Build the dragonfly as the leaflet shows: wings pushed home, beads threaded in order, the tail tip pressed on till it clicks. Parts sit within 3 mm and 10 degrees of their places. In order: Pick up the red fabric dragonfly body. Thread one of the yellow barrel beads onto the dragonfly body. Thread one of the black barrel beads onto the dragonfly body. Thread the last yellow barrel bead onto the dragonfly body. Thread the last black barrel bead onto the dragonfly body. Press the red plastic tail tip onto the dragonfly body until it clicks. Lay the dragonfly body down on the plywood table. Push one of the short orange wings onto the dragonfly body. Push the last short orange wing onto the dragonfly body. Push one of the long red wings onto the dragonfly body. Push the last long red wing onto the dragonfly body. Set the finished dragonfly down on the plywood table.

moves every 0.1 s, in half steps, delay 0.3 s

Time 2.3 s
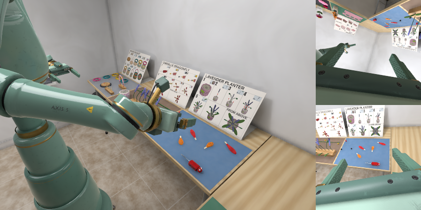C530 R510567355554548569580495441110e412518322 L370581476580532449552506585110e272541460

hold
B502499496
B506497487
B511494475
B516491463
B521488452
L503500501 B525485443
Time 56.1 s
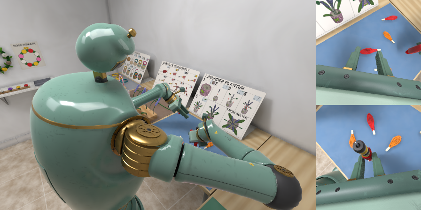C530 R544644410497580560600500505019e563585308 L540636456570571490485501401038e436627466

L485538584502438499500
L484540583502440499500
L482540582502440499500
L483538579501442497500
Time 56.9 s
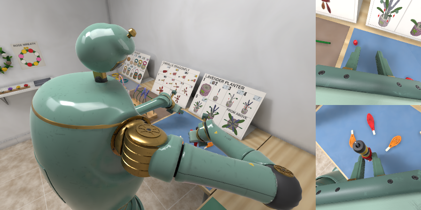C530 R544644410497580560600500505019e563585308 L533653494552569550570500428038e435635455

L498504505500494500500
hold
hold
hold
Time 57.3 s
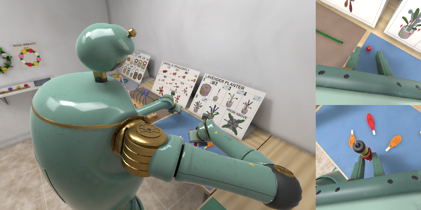C530 R544644410497580560600500505019e563585308 L531657502540569560584500445038e440635452

hold
L502498499
hold
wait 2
L509514513
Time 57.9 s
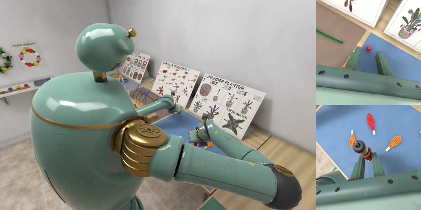C530 R544644410497580560600500505019e563585308 L531657502540569560584500445038e440635451

L518530527
L516530526
L510522520
L506512511
hold
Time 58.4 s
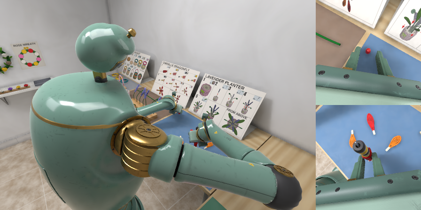C530 R544644410497580560600500505019e563585308 L534661505540569560584500445038e442634453

hold
L500498500500500500462
hold
hold
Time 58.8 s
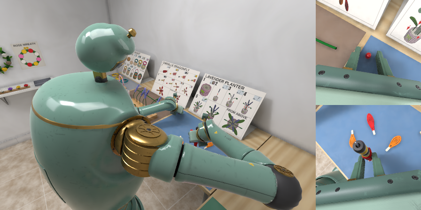C530 R544644410497580560600500505019e563585308 L535664507540569560584500445038e443632454

hold
hold
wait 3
L497500499
hold
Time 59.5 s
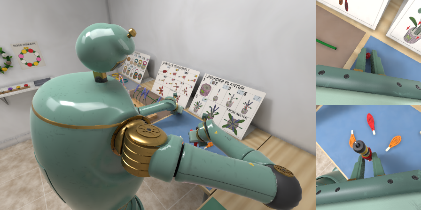C530 R544644410497580560600500505019e563585308 L535664507540569560584500445013e444632454

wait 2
L500474496500504500500
L502450486500510500500e493498508
L507444462500526500500e480500513
L511450438500544500500
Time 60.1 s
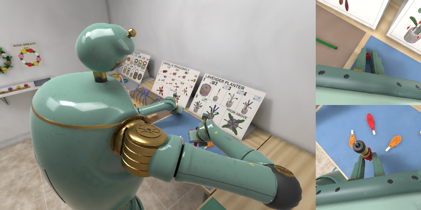C530 R544644410497580560600500505019e563585308 L535664507540569560584500445013e443632454

L514456423500554500500
L515460416500558500500
L513460412500560500500
L512460410498562501500
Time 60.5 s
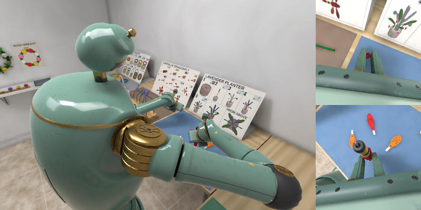C530 R544644410497580560600500505019e563585308 L536653499551569552571500430013e439633456

L510460411498562501500
L510460411498562501500
L509460409498562501500
L507460410498562501500
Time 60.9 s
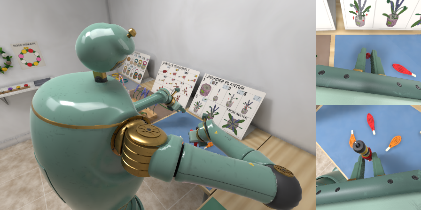C530 R544644410497580560600500505019e563585308 L539644480568569525534501406013e434632461

L506460411498562501500
L503460410498562501500
L503458410497560499500
L503458410497560499500
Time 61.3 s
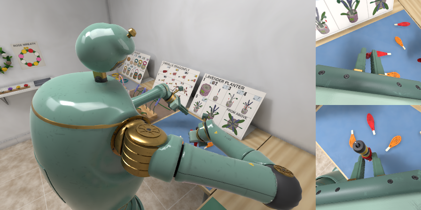C530 R544644410497580560600500505019e563585308 L541635461572569492488501401013e435627467

L501460411498562501500
L500460414500562500500
L500460414500558500500
L501462416498554501500
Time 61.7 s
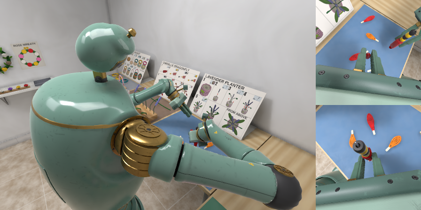C530 R544644410497580560600500505019e563585308 L541627441561569461445501416013e443620470

L505474423498540501500e559476471
L511486434500526500500
L514494445500514500500
L515498456500506500500
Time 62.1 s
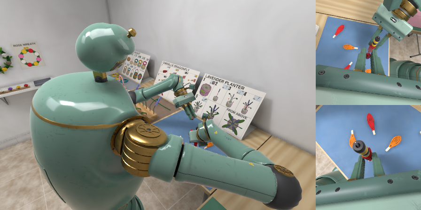C530 R544644410497580560600500505019e563585308 L541619424541569441417501444013e456612469

L509500475
hold
hold
L498500501
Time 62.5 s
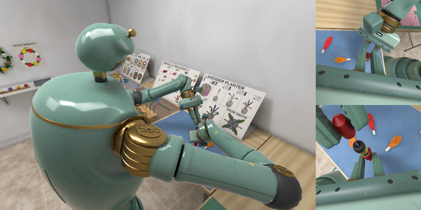C530 R544644410497580560600500505019e563585308 L544617410528570434408500461013e465610462

hold
L499502498502500499500
L501506497
L502506499
